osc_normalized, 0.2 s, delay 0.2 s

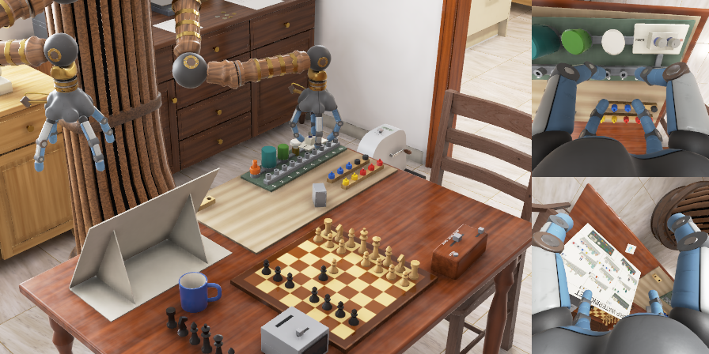R 450 -499 1089, 0 0 -100, 0 100 0, 195, tips 0 -110 179, 109 0 179, 0 109 179, -109 0 179. L 562 350 860, 0 0 -100, -74 68 0, 76, tips 0 48 179, 48 0 179, 0 -48 178, -48 0 179. Base. Camera 2087 -1455 2042, -61 62 -49, 72 70 -1

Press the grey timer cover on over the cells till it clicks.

[-0.001, 0.002, 0.001, 0.000, 0.000, 0.000, -1.00, 0.000, 0.000, 0.000, 0.000, 0.000, 0.000, 0.000, 0.000, 0.000, 0.000, 0.000, 0.000, 0.200, -0.212, -0.005, 0.003, 0.009, 0.017, 0.22, 0.000, 0.000, 0.000, 0.000, 0.000, 0.000, 0.000, 0.000, 0.000, 0.000, 0.000, 0.000, 0.000, 0.000, 0.000]
